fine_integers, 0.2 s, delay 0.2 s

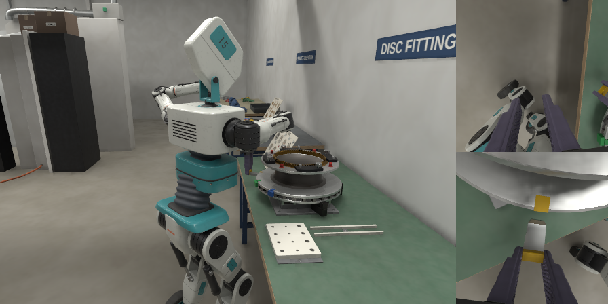R 428 103 97, 0 0 -100, -95 -30 0, 29. L 281 261 314, 0 0 -100, 87 -49 0, 32. Base. Camera -704 -953 665, 65 71 -28, 73 -68 -1
42759,10287,9692,25313,-18590,70,2877,28076,26079,31366,27095,15863,11,3241,0,0,0

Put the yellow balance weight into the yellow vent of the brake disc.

42974,9058,9668,25360,-18625,-6,2276,28076,26079,31375,27101,15860,8,3241,6,-4,-2
